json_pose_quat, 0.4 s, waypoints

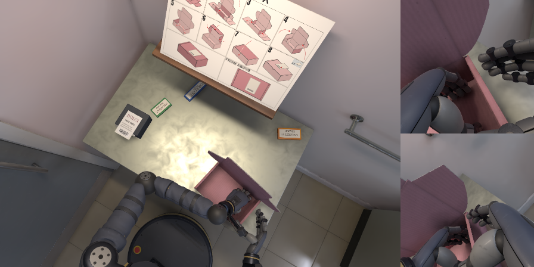R 480 -106 104, 43 88 -21, 85 -47 -24, 90, tips 15 -6 124, 21 100 125, 4 100 125, -13 100 122, -28 99 105. L 505 -66 31, -5 -27 -96, -99 11 2, 56, tips 15 -11 124, 21 -82 125, 4 -83 126, -13 -83 122, -27 -85 109. Base. Camera 434 114 1231, 17 13 -98, 63 -78 0
{"right": {"position": [0.480, -0.106, 0.104], "rotation": [0.396, -0.706, -0.328, -0.487], "gripper": 0.090, "thumb": [0.015, -0.006, 0.124], "index": [0.021, 0.100, 0.125], "middle": [0.004, 0.100, 0.125], "ring": [-0.013, 0.100, 0.122], "little": [-0.028, 0.099, 0.105]}, "left": {"position": [0.505, -0.066, 0.031], "rotation": [0.111, 0.662, -0.737, 0.084], "gripper": 0.056, "thumb": [0.015, -0.011, 0.124], "index": [0.021, -0.082, 0.125], "middle": [0.004, -0.083, 0.126], "ring": [-0.013, -0.083, 0.122], "little": [-0.027, -0.085, 0.109]}, "base": [0.000, 0.000, 0.000]}

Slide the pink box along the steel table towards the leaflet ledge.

{"right": {"position": [0.476, -0.108, 0.092], "rotation": [0.425, -0.688, -0.354, -0.471], "gripper": 0.091}, "left": {"position": [0.503, -0.077, 0.052], "rotation": [0.108, 0.682, -0.718, 0.087]}}
